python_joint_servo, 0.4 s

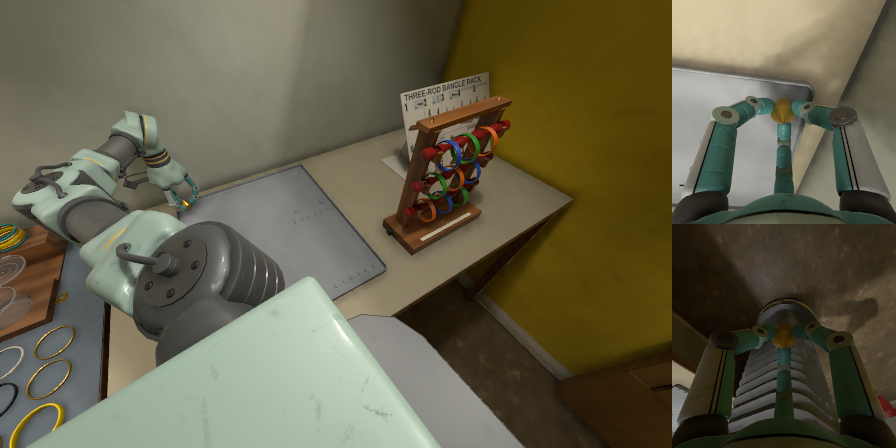R joints 115 55 -114 129 -109 94 19, 379 -252 147, 0 0 -100, -92 -39 0, 22, tips 0 -19 146, 16 10 146, -17 10 146. L joints 109 121 -104 62 -133 106 30, 11 798 32, 0 0 -100, -53 85 0, 23, tips 0 19 146, 18 -11 146, -16 -9 146. Torso joints 301. Base. Head 54 48. Camera 69 66 554, 39 54 -74, 81 -59 0
right.servo_j([2.013, 0.959, -1.994, 2.253, -1.910, 1.644, 0.328])
right.gripper.move(0.022)
right.move_thumb(0.000, -0.019, 0.146)
right.move_index(0.016, 0.010, 0.146)
right.move_middle(-0.017, 0.010, 0.146)
left.servo_j([1.899, 2.112, -1.809, 1.077, -2.327, 1.850, 0.529])
left.gripper.move(0.023)
left.move_thumb(0.000, 0.019, 0.146)
left.move_index(0.018, -0.011, 0.146)
left.move_middle(-0.016, -0.009, 0.146)
torso.move(0.301)
base.move(0.000, 0.000, 0.000)
head.move(0.942, 0.838)

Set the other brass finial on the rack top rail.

right.servo_j([2.148, 0.825, -2.022, 2.035, -1.793, 1.743, -0.409])
right.gripper.move(0.007)
right.move_thumb(-0.001, -0.008, 0.141)
right.move_index(-0.001, 0.005, 0.138)
right.move_middle(0.003, 0.000, 0.135)
left.servo_j([1.746, 2.144, -1.647, 1.273, -2.322, 1.963, 0.512])
left.gripper.move(0.008)
left.move_thumb(0.000, 0.006, 0.140)
left.move_index(0.003, -0.001, 0.138)
left.move_middle(-0.001, -0.001, 0.138)
torso.move(0.298)
